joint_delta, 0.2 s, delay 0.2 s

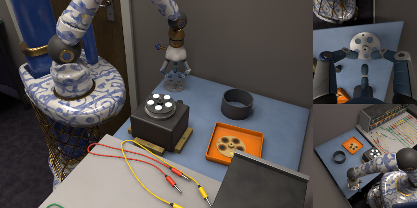R joints -70 31 -1 113 0 37 -6, 208 395 816, 0 -1 -100, 25 97 -1, 32, tips 0 -25 132, 21 12 133, -21 12 132. Torso joints 474. Base. Camera 921 -311 1516, -58 49 -65, 65 76 -1

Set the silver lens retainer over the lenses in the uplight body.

R514523516507489466456498t500502500i499500500m501500500 B500500500
